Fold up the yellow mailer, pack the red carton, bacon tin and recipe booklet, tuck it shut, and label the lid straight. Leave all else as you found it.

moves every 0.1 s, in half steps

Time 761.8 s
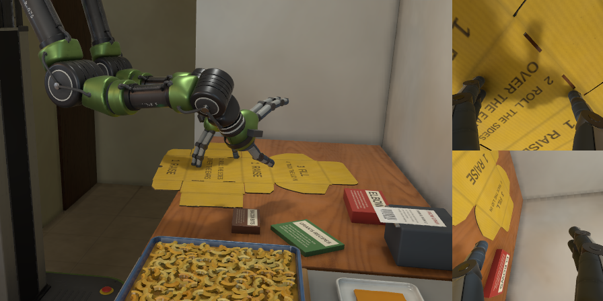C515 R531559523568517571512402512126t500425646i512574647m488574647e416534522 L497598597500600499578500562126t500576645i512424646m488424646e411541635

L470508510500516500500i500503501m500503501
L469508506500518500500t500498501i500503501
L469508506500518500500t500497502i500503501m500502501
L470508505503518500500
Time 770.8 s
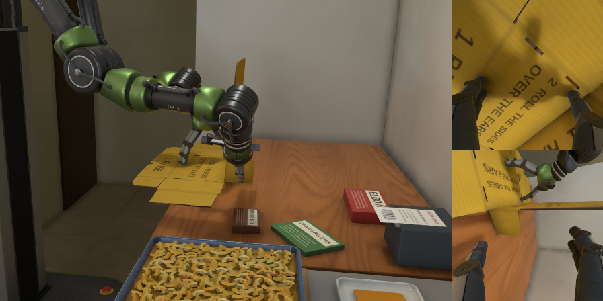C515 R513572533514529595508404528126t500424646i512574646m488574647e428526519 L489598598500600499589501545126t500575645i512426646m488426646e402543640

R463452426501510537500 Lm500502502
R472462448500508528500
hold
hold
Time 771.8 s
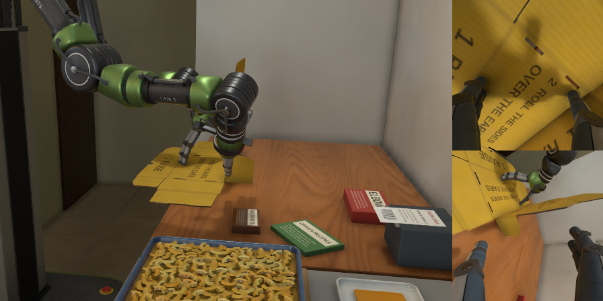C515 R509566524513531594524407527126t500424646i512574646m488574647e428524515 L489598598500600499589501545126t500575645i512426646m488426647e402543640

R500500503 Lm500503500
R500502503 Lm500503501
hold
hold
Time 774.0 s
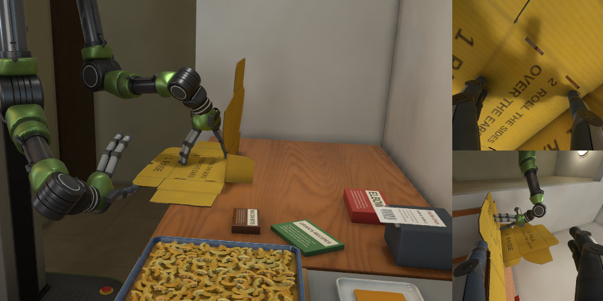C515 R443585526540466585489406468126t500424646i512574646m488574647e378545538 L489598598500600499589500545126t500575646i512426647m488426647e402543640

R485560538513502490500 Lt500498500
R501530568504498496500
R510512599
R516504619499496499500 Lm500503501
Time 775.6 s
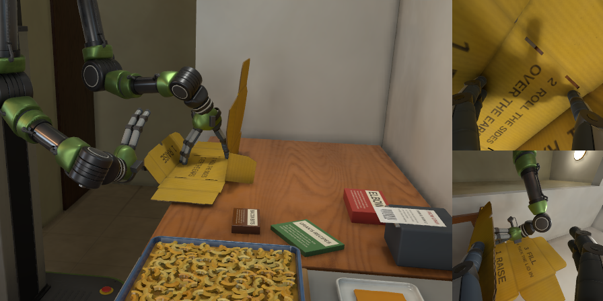C515 R453572555537462585487407465126t500421643i512574646m488574647e365544549 L489598598499600499589501546126t500575645i512427647m488426646e403543640

R542472494500500497500t500509503
R523466494494498494500t500509504 Lt500499501i500501501m500504501
R500452497487498493500t500509504
R483438503476496490500
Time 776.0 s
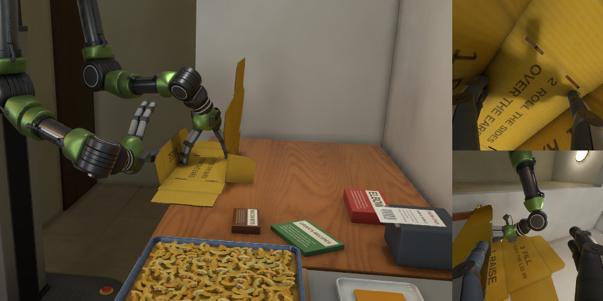C515 R456567555535465587486407467126t500426645i512574646m488574647e366544547 L489598598500600499589501546126t500575646i512428647m488427647e403543640

R476432510466494486500 Li500499500m500502501
R486434523452492484500
R499444535442492480500t500498500 Li500499500
R513458544433492477500t500495498 Li500499500
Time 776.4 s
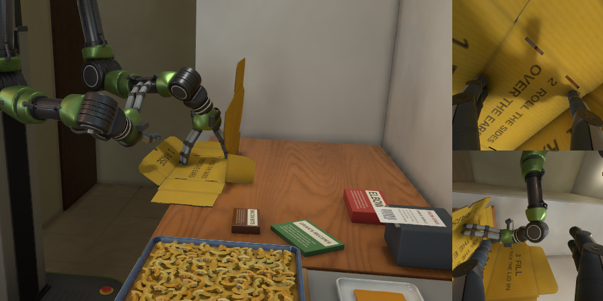C515 R453556559529490595478403496126t500429647i512574646m488574647e361543550 L489598598500600499589501546126t500575646i512427647m488427647e403543640

R519470546430490477500t500495498 Lm500501501
R523480548429490476500
R523488548430490474500 Li500499499
R522500546432488473500t500499500 Li500498499
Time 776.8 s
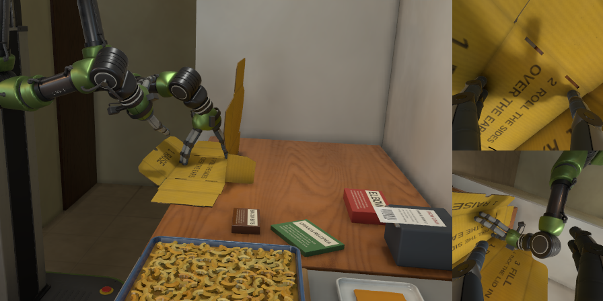C515 R457554567524527593463414534126t500426645i512574646m488574647e357543547 L489598598500600499589501546126t500575646i512427647m488427647e403543640

R518508545433486474500
R515518542435484473500 Lm500501500
R513524541433482471500
R511530538434480470500 Lt500499500
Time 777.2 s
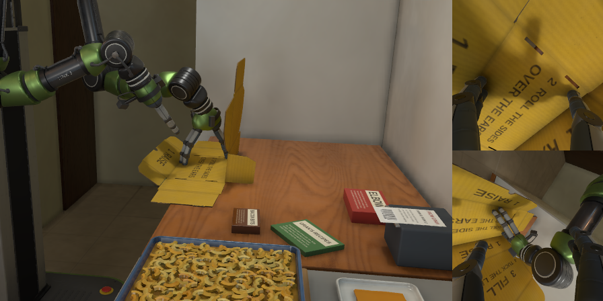C515 R459558574522558578445441559126t500425646i512574646m488574647e356543542 L489598598500600499589500546126t500575646i512427647m488427647e403543640

R509534537436478468500 Lm500500501
R506540531436474468500
R505544527439472468500 Lt500499500
R502552521439470468500 Lm500501500
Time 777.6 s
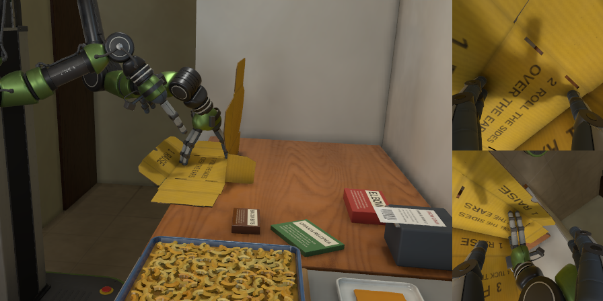C515 R461565579525579556427477565126t500425646i512574646m488574647e356543535 L489598598500600499589501546126t500575645i512426647m488426647e403543640

R502562518439470468500
R500576514440468470500 Li500498499
R499588510443468470500
R499606507452470475500
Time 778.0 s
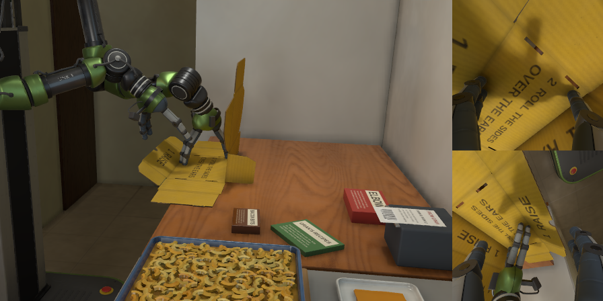C515 R461579580532590531415513551126t500425646i512574646m488574647e355542529 L489598598500600499589501546126t500575645i512426646m488426647e403543640

R500618506461476479500 Lm500501500
R503618506474484486500
R506602506486490492500
R514556503 Li500497500
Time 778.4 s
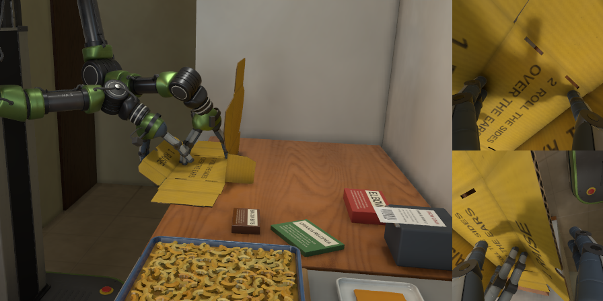C515 R461597581537591520412526540126t500425646i512574646m488574647e356542527 L489598598500600499589501546126t500575645i512426646m488426646e403543640

R523508500
R534468497
R542452494499500501500
R551450491502498507500
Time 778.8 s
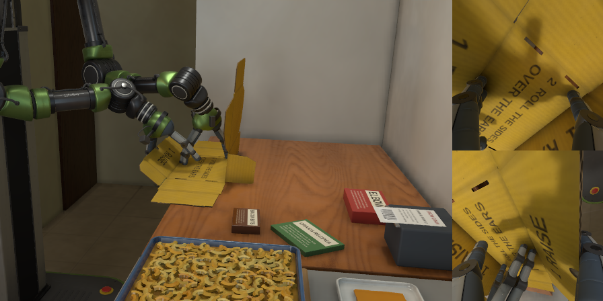C515 R467594580537591520412527539126t500425646i512574646m488575646e358543530 L489598598500600499589501546126t500575645i512427648m488426646e403543640

R556456488504496515500 Lt500500501i500497498
R554474485510490530500i500499501
R545492482513486544500m500498501
R534506482518480553500 Li500496498
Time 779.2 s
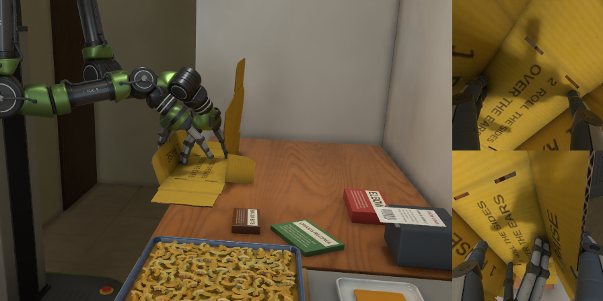C515 R475590578518595527407508535126t500425646i512575646m488576646e367545537 L489598598500600499589501546126t500575646i512427647m488426646e403543640

R524514484519480555500i500499500m500497501 Lm500500501
R518518487518480551500 Li500495498
R514520488515484542500i500498500m500497501
R511520491512486534500i500498501 Li500495498m500501500
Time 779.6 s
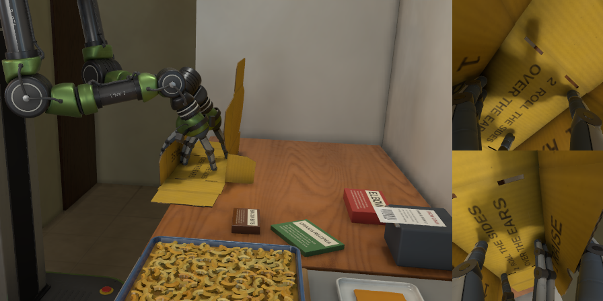C515 R477593576490593536405480526126t500425646i512576646m488574646e382545542 L489598598500600499589500546126t500575646i512427647m488426647e403543640

R510520493509490525500i500497501 Lt500500499
R504518496i500496502 Li500494498
R501522499504496513500 Li500493497
Rt500497499
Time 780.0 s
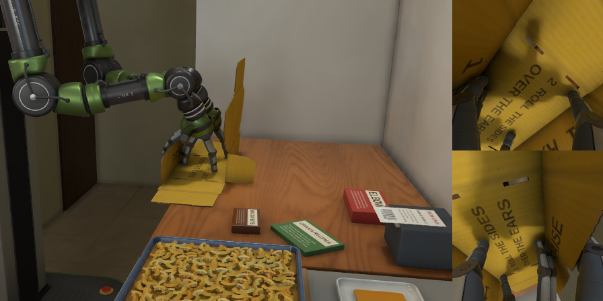C515 R479592575483591538406473522126t500427647i512575646m488574646e387544543 L489598598499600498588501547126t500575645i512428647m488426647e403543639

Ri500496502 Li500492497
Rt500496498 Li500491496
Rt500495498m500498502 L492518506501504501500t500496500i500498498m500504500
Ri500495503 L494506509501500501500t500487500i500509499m500512500
Rt500494498 L499492510501494501500t500486501i500511500m500512500
Rt500494497i500495502 L504476513500488503500t500485501i500512500m500512500
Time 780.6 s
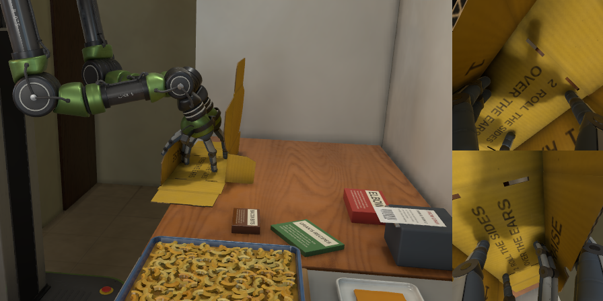C515 R479592575483591539406473521126t500427647i512575647m488575647e388544543 L488597599499600499587502548115t500567645i512435647m488435647e403543640

Ri500494502m500496501 L510462513499484504500t500486501i500512500m500512500
Rt500493497 L514454517497480506500t500487500i500511500m500512500
Rt500493497i500497501 L515450522497474506500t500488500i500512500m500512500
Rt500492497m500499500 L515450537493472507500t500488500i500512500m500512500
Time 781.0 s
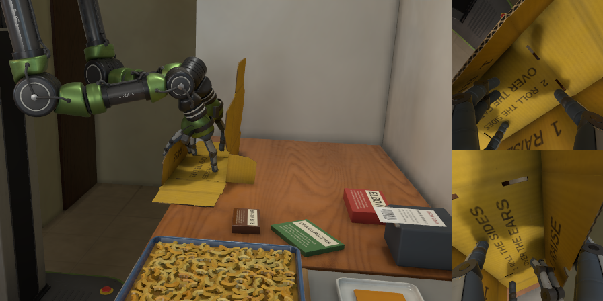C515 R479592575483591539406473521126t500426646i512572648m488572648e388544543 L490591601497600497582504557087t500552645i512448647m488448647e406542639

R496524501t500494497i500499501 L514448552492470509500t500488500i500512500m500512500
Rm500501500 L514448569490470510500t500488500i500512500m500512500
Ri500499501 L515450579489468511500t500488500i500512500m500512500
Rt500494497i500498501m500501500 L515458582486468512500t500488500i500512500m500512500
